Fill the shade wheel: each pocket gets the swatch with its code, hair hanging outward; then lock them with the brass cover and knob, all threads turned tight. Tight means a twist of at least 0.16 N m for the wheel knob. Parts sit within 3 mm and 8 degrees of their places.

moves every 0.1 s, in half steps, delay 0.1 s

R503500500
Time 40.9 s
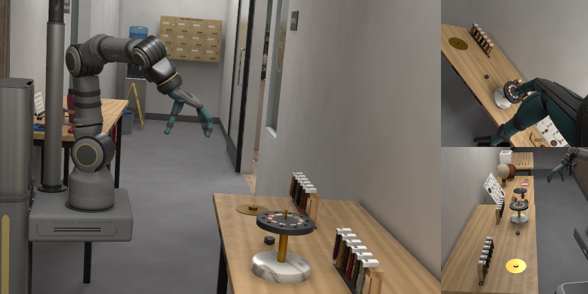C511 R486564611500600500598500522081t513490603i518589604m503590605e410528660

B504501498
B515504494
B529508488
B542511483
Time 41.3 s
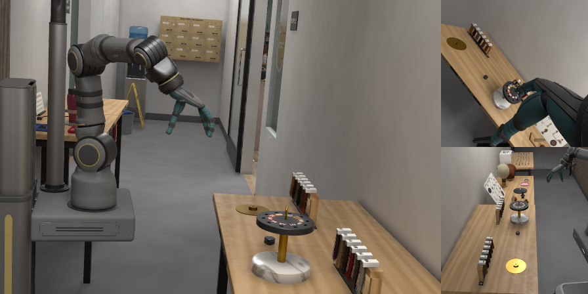C511 R489564611501600500598499520081t513490603i518589604m503590605e413528661

B551513478
B557514476
B558514475
R500500500 B555514477
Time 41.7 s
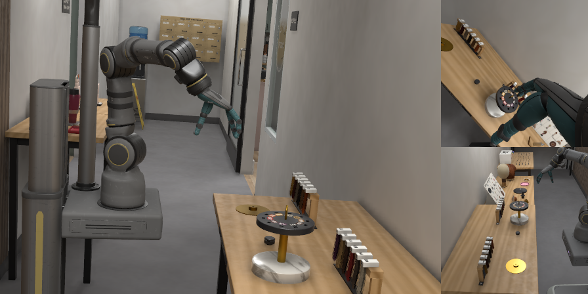C511 R507564616500600500599500514081t513490603i518589604m503590605e432528670

B549512479
B539510483
B526507489
B511503495
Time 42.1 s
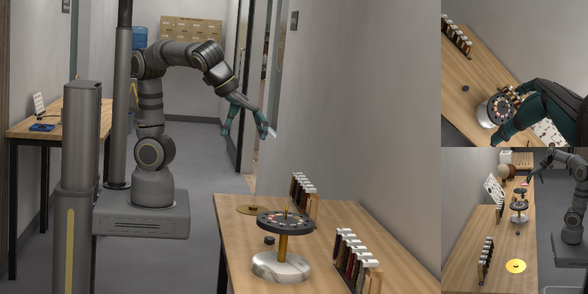C511 R523564619500600500600500508081t513490603i518589604m503590605e452528678

hold
R495498496
hold
hold
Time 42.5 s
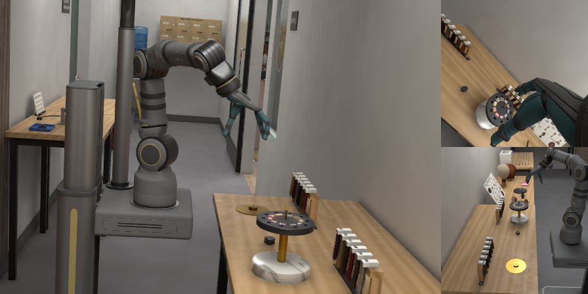C511 R522564619500600500600500508081t513490603i518589604m503590605e454528678

hold
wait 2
R503490500e500490500
R503474500e500476500
R503458500e500460500
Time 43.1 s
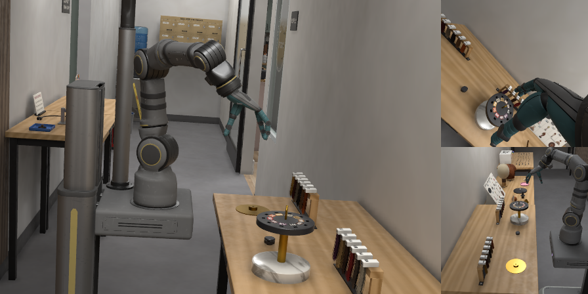C511 R523564619500600500600500508081t513490603i518589604m503590605e454528678

R501448498e500450500
R500448500e500446500
R500458500e499454502
R502476501
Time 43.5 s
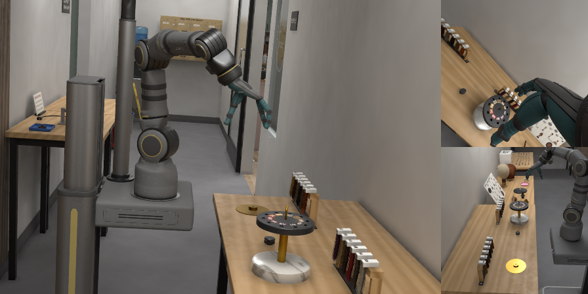C511 R523556619500600500600500508081t513490603i518589604m503590605e454521678

hold
hold
R505498504
R513498520t500506501i500494501m500494500
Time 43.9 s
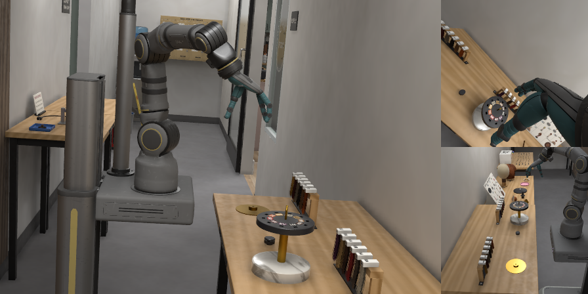C511 R523553619500600500600500508081t513490603i518589604m503590605e454517679

R523498542t500511501i500489501m500488500
R540504577t500511501i500488501m500488500
R554510608501500498500t500505500i500496500m500495500
R566520629500500497500t500504500i500496500m500495500
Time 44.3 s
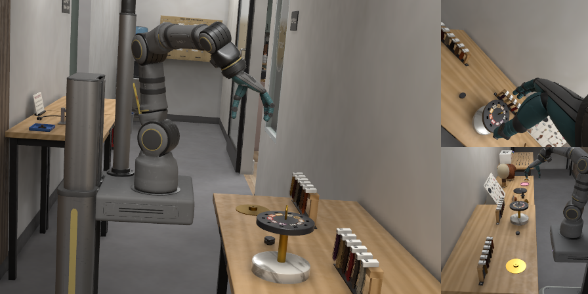C511 R526553625500600500600500508067t513499605i518579606m503580605e451518680

R570526640501500496500t500504500i500498500m500499500
R572534641t500514500i500491500m500495500
R572538641501500496500t500502500i500499500m500499500
R570540640t500510500i500494500m500495500
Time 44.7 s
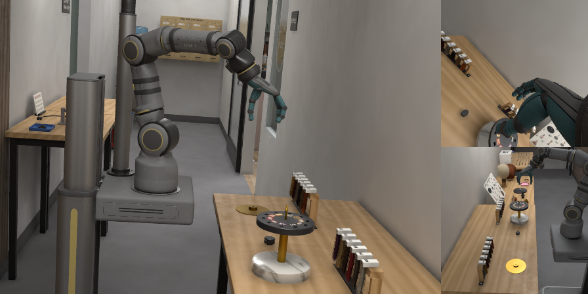C511 R538557648502600500600498507057t513505605i518574606m503576605e445519683

R569544641501500496500t500495500i500503500m500501500
R568546640m500501500
R566550642501500496500
R565552641
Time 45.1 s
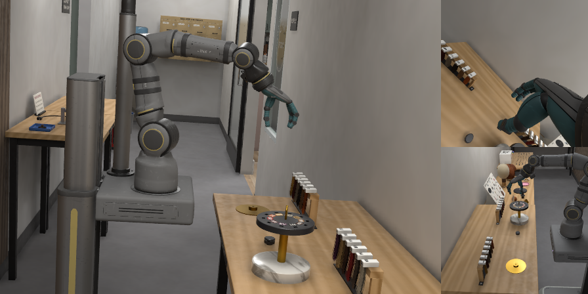C511 R550564671503600500600497507054t513507605i518573606m503574605e446519685

R562554641502500497500
R560556640502498497500
R558558640502498497500
R556560639
